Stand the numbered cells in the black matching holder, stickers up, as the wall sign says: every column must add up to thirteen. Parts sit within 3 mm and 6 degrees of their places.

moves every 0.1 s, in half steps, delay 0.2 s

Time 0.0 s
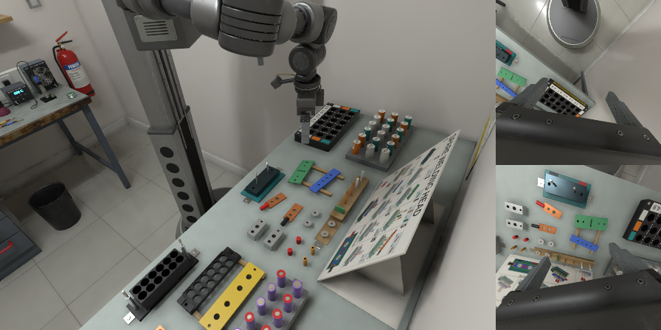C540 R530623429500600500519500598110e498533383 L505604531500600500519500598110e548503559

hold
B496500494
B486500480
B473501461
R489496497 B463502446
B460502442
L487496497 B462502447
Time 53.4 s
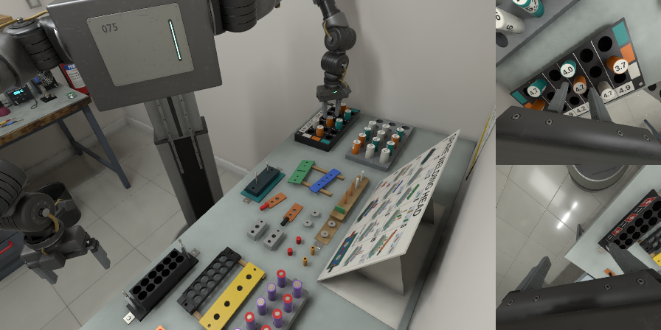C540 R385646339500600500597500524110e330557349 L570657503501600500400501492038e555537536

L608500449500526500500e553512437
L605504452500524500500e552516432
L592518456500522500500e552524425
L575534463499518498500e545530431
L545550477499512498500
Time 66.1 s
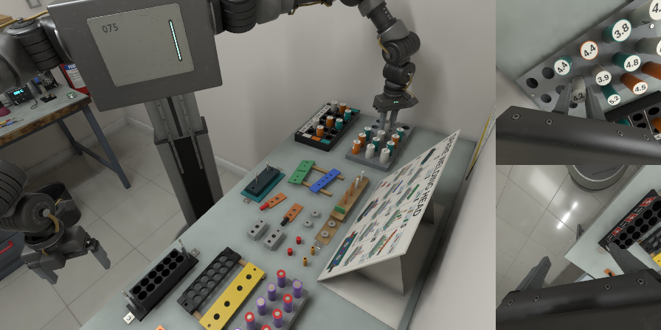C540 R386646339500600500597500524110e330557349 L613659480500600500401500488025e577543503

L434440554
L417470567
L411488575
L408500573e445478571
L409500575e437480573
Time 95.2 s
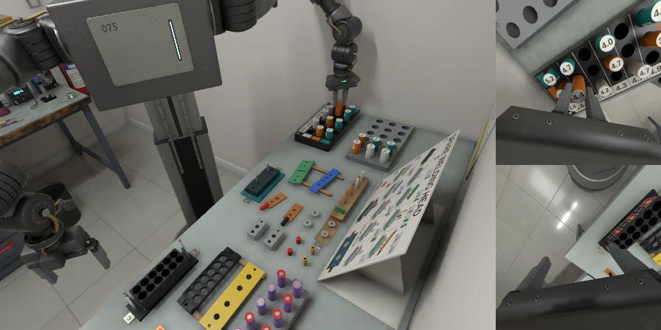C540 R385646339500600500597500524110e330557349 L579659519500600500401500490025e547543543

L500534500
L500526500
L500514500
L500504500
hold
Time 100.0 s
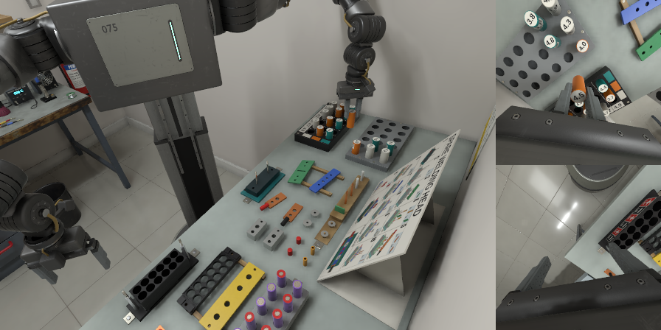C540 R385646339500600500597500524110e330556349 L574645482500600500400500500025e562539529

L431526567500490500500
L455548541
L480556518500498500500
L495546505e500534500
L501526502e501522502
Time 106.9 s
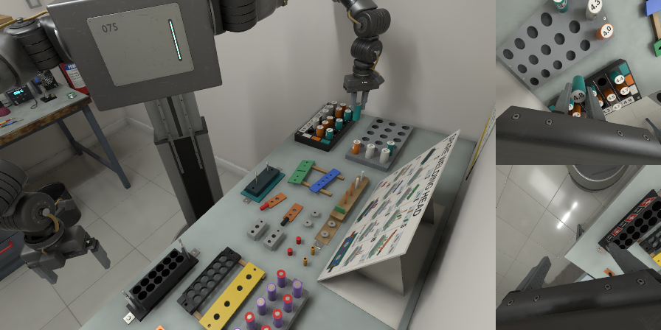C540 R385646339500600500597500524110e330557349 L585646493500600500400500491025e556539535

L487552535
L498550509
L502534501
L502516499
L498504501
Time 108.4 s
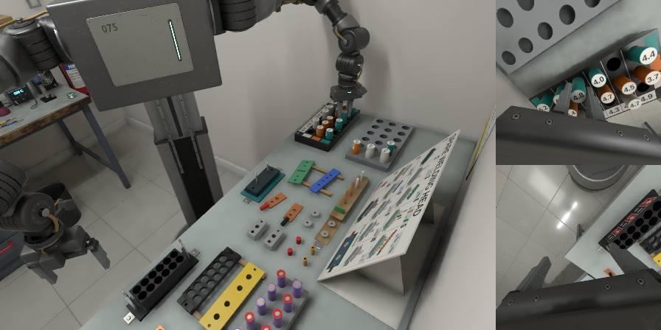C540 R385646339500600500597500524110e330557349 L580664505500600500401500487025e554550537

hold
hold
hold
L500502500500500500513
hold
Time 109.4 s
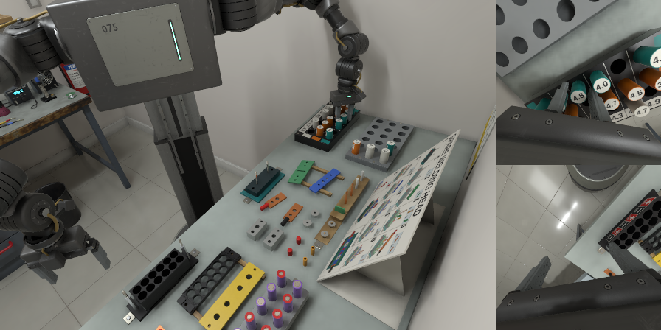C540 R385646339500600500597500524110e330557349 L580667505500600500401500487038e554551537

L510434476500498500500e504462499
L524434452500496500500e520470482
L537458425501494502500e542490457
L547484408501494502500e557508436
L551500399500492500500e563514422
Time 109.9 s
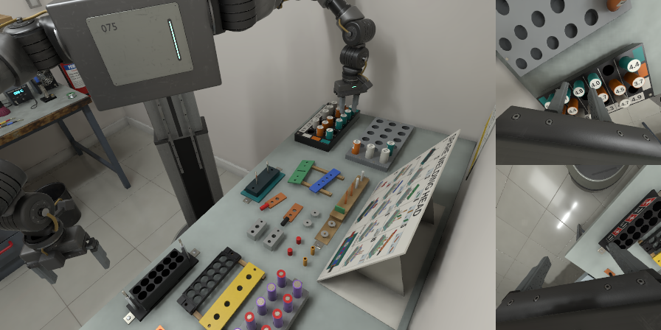C540 R385646339500600500597500524110e330557349 L584653497500600500401500484038e557544534

L549500401500492500500e559512419
L549500401500492500500e555512414
L547500402500494500500e550512411
L547500402499492498500e547512408
L548504404500492500500
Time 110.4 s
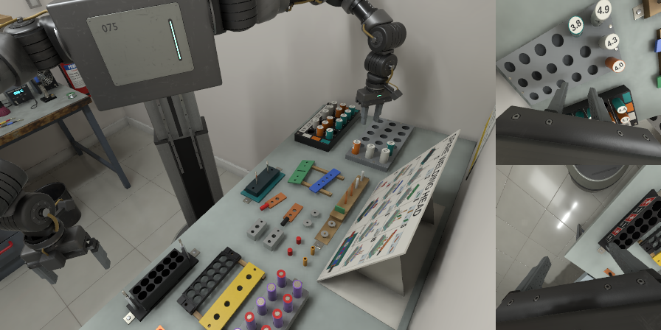C540 R385646339500600500597500524110e330557349 L598653472499600500403499478038e572548514

L542522420500494500500
L532540437499496498500
L518552466
L506554490
L499544502500500500500
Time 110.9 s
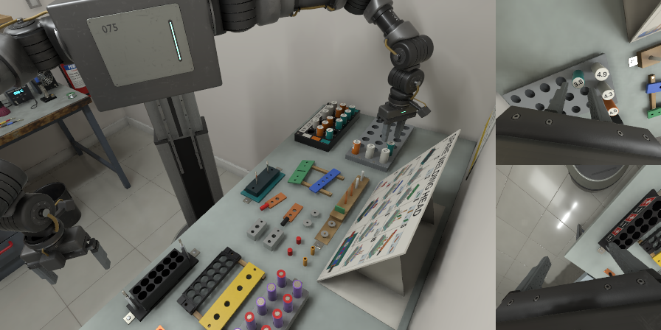C540 R385646339500600500597500524110e330557349 L607660453500600500404500473038e581549491

L499528502
L498512501
L500504500
hold
hold
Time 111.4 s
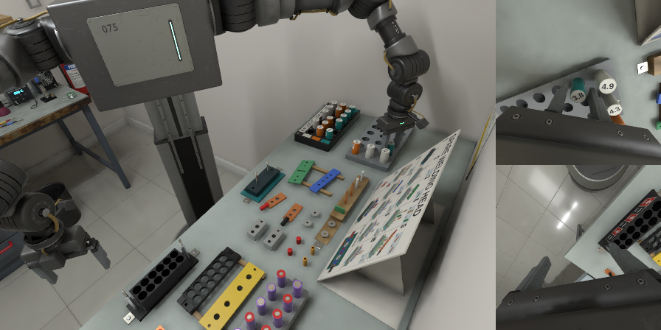C540 R385646339500600500597500524110e330557349 L607667453500600500404500473038e582550485

L500500500500500500462
L500500500
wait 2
L500496500
L500480500
L498458501
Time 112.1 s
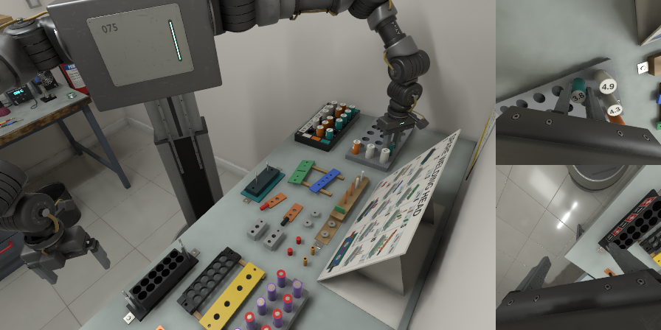C540 R385646339500600500597500524110e330557349 L607667453500600500404500473025e582550485

L497430503
L492410508
L470416527500504500500
L449434547500508500500
L431462565500508500500
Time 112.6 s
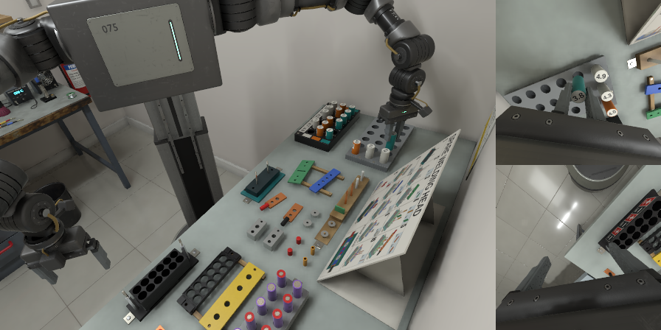C540 R385646339500600500597500524110e330557349 L606652454500600500404500473025e578548499

L425484573501508502500
L420498576501510502500
L419500574501512502500
L419500574500510500500
L421502574500510500500e444488576
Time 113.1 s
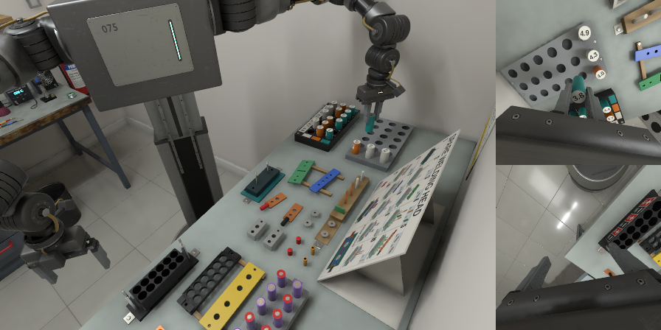C540 R385646339500600500597500524110e330557349 L588646471500600500402500481025e567545522

L425510573501510502500e448498566
L432522562501508502500
L455540541
L479552520500502500500
L495548505
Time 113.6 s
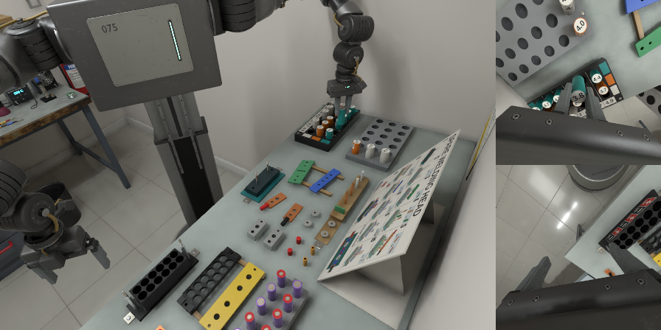C540 R385646339500600500597500524110e330557349 L569649488500600500401500489025e555545536

L500534500
L500514500
hold
hold
hold
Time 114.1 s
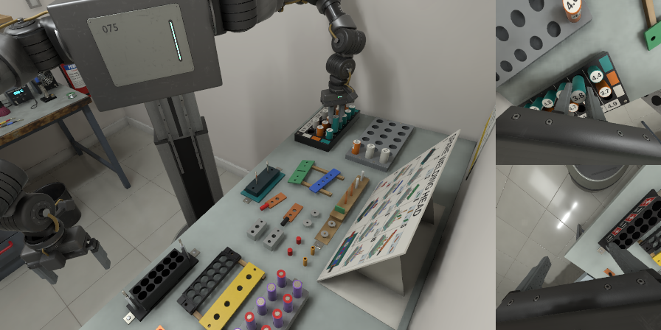C540 R386646339500600500597500524110e330557349 L568658489500600500401500490025e556548535

L500500500
L500506500e497510503
L500516500
L500526500
L500534500
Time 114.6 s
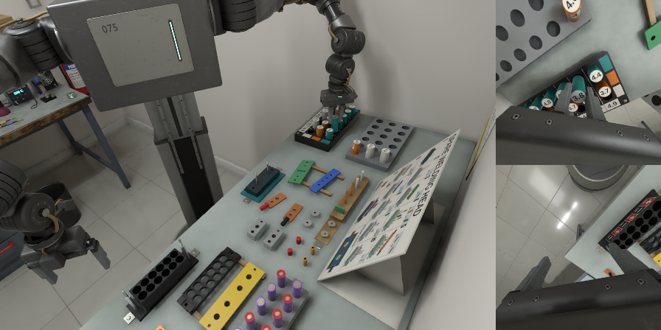C540 R385646339500600500597500524110e330557349 L567658489500600500401500490025e556550535

L500536500
L500532500
L500520500
hold
L500500500
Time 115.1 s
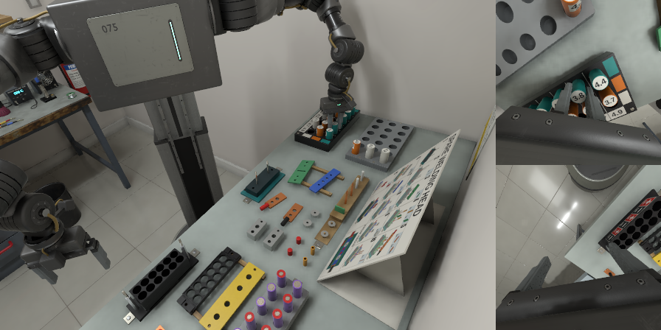C540 R385646339500600500597500524110e330557349 L567667489500600500401500490025e558554533

hold
hold
L500500500500500500513
hold
hold
hold
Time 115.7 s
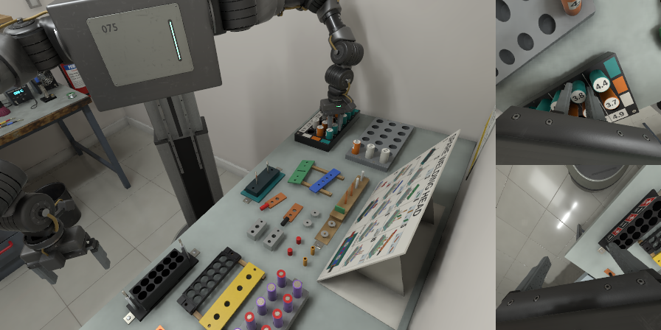C540 R385646339500600500597500524110e330557349 L568667489500600500401500490025e558554533

hold
hold
L500488500
L500464500e494480508
L503444489500498500500e497472505
L512434468500492500500e511466495
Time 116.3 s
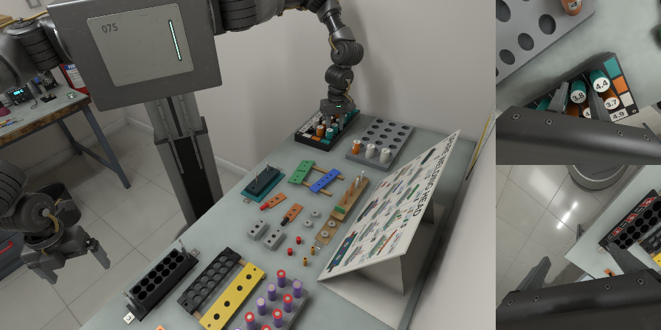C540 R385646339500600500597500524110e330557349 L568665489500600500401500490038e557552534

L522444444500484500500e530478467
L533468418500476500500e550494440
L540492404500472500500e559510421
L541504399500472500500e560516409
L536516413500474500500e553508408
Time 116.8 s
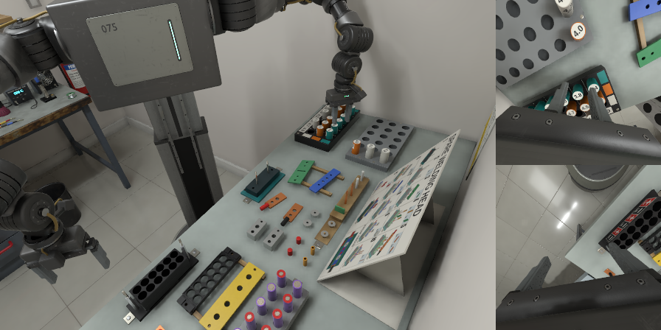C540 R385646339500600500597500524110e330557349 L573653477500600500403500477038e566549524

L527534434500480500500e548496410
L516548460500488500500e538490419
L506554484e527494434
L501546498e518494453
L501534502
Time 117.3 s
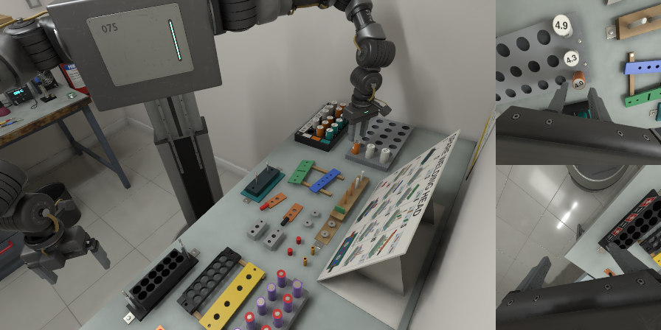C540 R385646339500600500597500524110e330557349 L580661459500600500408500461038e577549502

L500518500
hold
hold
hold
L500500500500500500462
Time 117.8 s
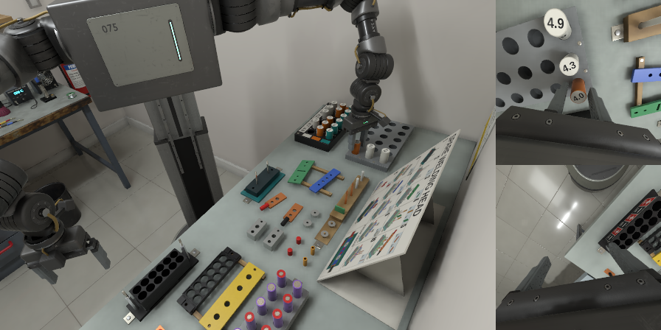C540 R385646339500600500597500524110e330557349 L580667459500600500408500461038e579549498

hold
hold
hold
hold
hold
L498486501
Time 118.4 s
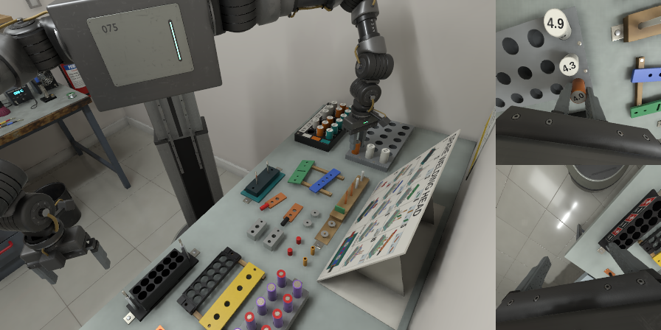C540 R385646339500600500597500524110e330557349 L580667459500600500408500461025e579549498

L498464501
L499434504e486480546
L499408513500502500500
L494408539500506500500
L489430574500512500500
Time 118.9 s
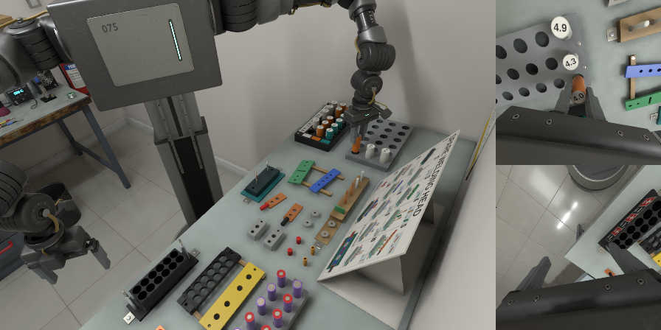C540 R385646339500600500597500524110e330557349 L580655460500600500408500461025e576545507

L485460604500516500500
L485484616500518500500e436474592
L483496619501520502500e433478587
L483500619501520502500e427482582
L483504619500518500500
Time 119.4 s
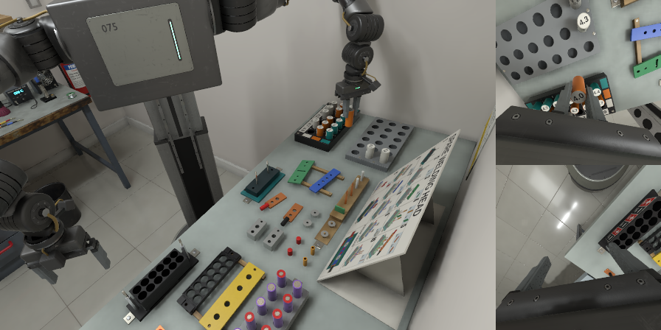C540 R385646339500600500597500524110e330557349 L577646485500600500403500474025e561538530

L483510619502518499500
L487524595502516499500
L492548560500510500500e475528523
L497556528500506500500
L500546508
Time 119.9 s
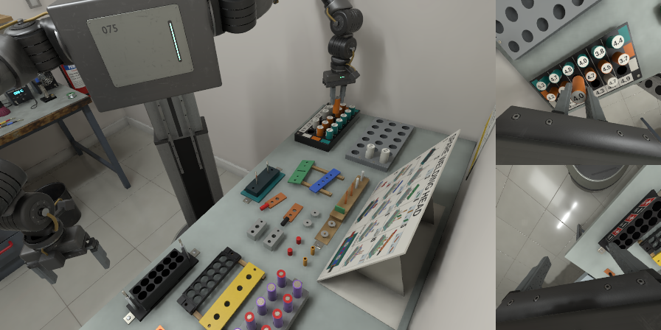C540 R385646339500600500597500524110e330557349 L572651510500600500401500488025e547537543

L501528502
L500510500
hold
hold
hold
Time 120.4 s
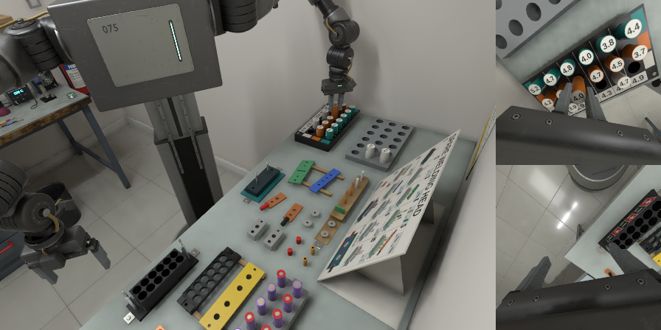C540 R385646339500600500597500524110e330557349 L573658511500600500401500489025e547542543

L499510498
L499522498
L499532498
L500536500
L500534500e501532498
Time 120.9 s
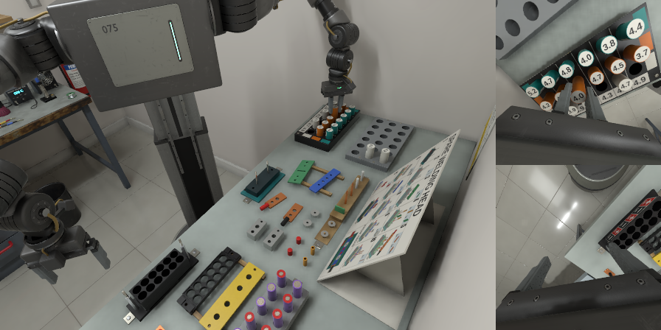C540 R385646339500600500597500524110e330557349 L572662511500600500401500489025e548545542

L500528500
hold
L500504500
hold
hold
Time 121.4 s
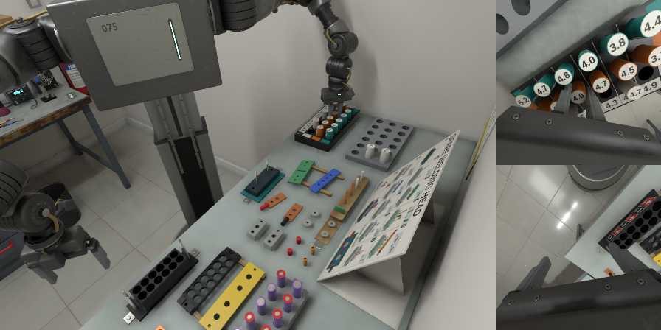C540 R385646339500600500597500524110e330557349 L572667511500600500401500489025e549549542

L500500500500500500513
hold
hold
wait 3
L500486500
L500460500
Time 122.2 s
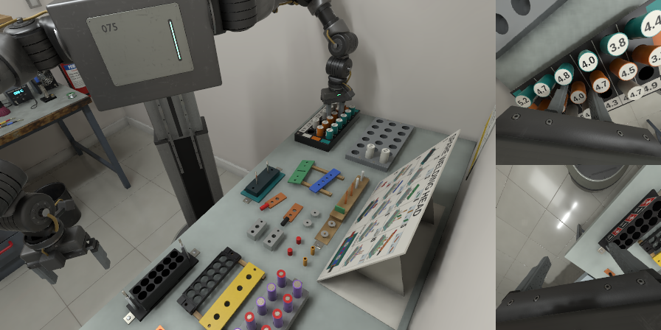C540 R385646339500600500597500524110e330557349 L573667511500600500401500489038e549549542

L504438484500498500500
L509432458500496500500
L518446429500494500500e530476473
L526472406500494500500e549504453
L532494391500492500500e565520434
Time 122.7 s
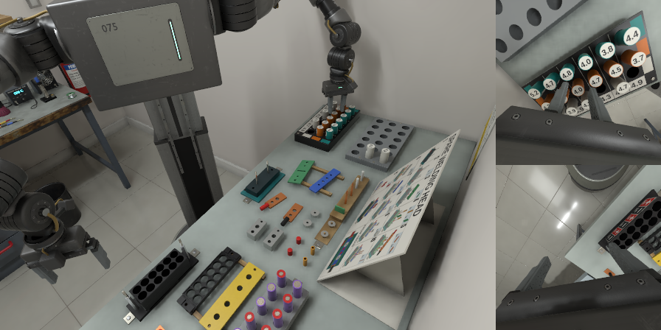C540 R385646339500600500597500524110e330557349 L574655506500600500401500488038e551541540

L533502387500492500500e566524424
L532500390500490500500
L530498392500490500500
L529498388500492500500
L530500390500492500500e550518405
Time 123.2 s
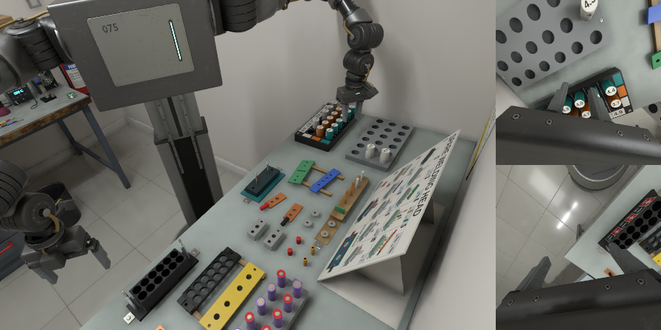C540 R386646339500600500597500524110e330557349 L582653479500600500402500480038e568545521

L527512397500492500500
L523530413500492500500
L515548442
L507556473
L503550495
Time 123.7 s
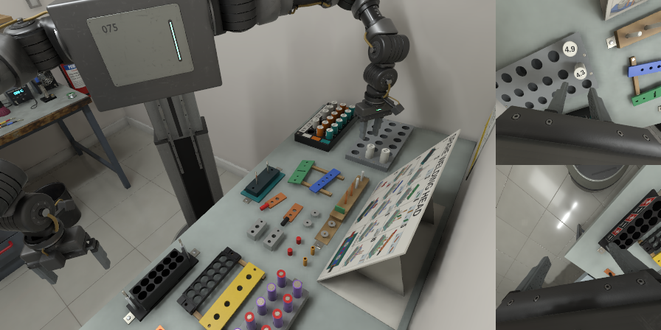C540 R385646339500600500597500524110e330557349 L589657453499600500404500473038e579548497

L501538502
L499522502
hold
hold
hold
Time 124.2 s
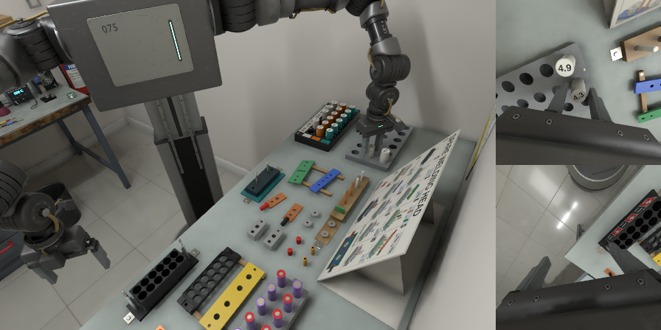C540 R385646339500600500597500524110e330557349 L590667452500600500404500473038e581550490

hold
L500500500500500500462
hold
hold
hold
L500496500
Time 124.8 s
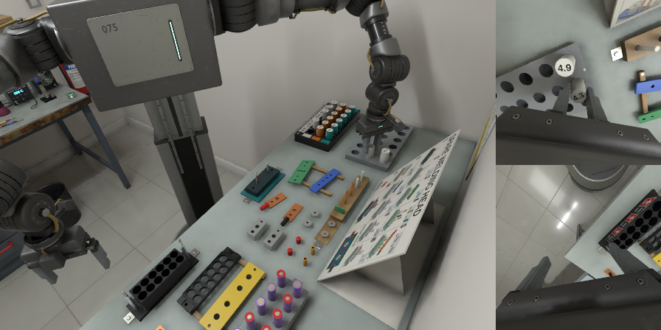C540 R385646339500600500597500524110e330557349 L590667452500600500404500473025e581550490

L500480500
L500458500
L497428505e489480551
L493410510e484478563
L481416536500502500500e476480577
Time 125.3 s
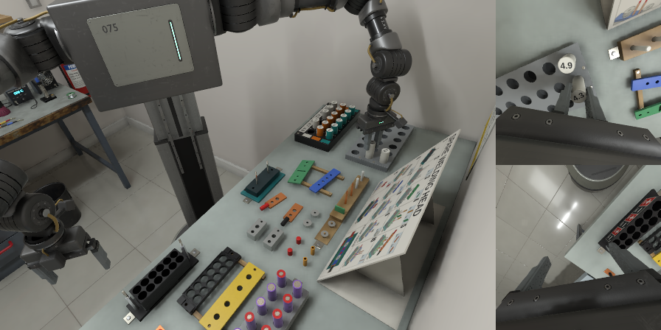C540 R386646339500600500597500524110e330557349 L590659452500600500404500473025e580548496

L468436563500504500500e465482591
L455464585500506500500
L450486595500506500500
L449498599500506500500
L449500599501506502500e443480584
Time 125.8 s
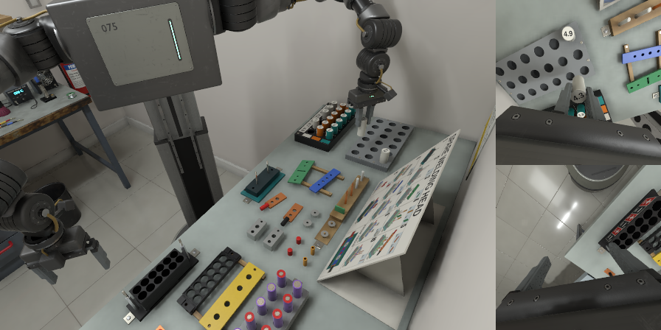C540 R385646339500600500597500524110e330557349 L581646468500600500403500477025e570542517

L450500595501508502500e439484579
L448500597500508500500e432484577
L448500597500506500500e426480577
L449502599500506500500e419482574
L451510593500506500500e421488566
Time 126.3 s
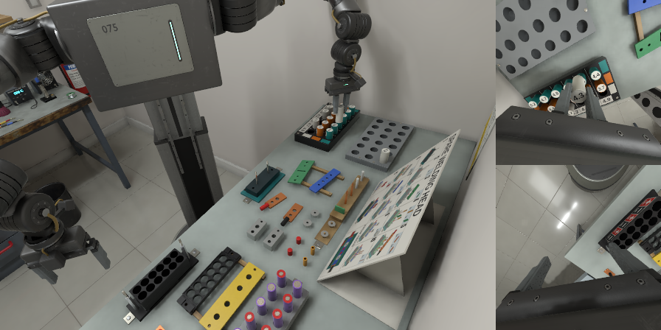C540 R385646339500600500597500524110e330557349 L568646493500600500402500483025e553537538

L455522583500506500500e430500553
L470540556e455522533
L487552528e481542516
L498546509
L501532502
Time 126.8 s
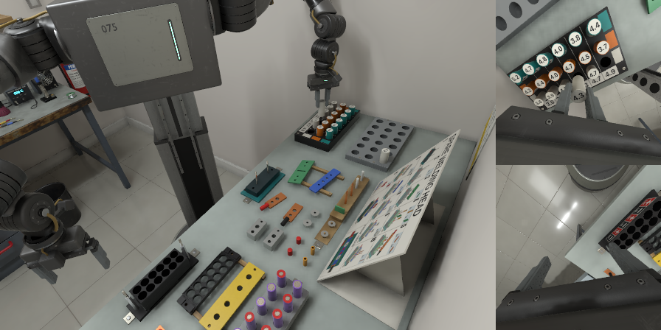C540 R385646339500600500597500524110e330557349 L558653510500600500401500486025e539540549

L500516500
hold
hold
hold
hold
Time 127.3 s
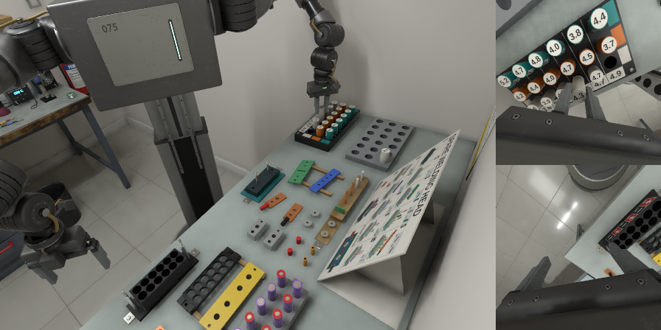C540 R385646339500600500597500524110e330557349 L558658510500600500401500486025e539544549

L500508500
L500520500
L499532498
L499538498
L500534500
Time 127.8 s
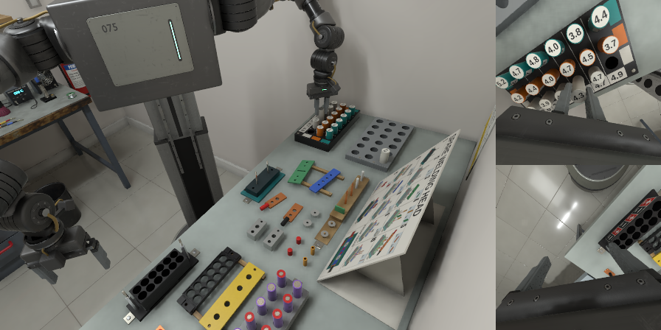C540 R385646339500600500597500524110e330557349 L558661510500600500401500486025e540547549

L500526500
L498514501
hold
hold
L500500500
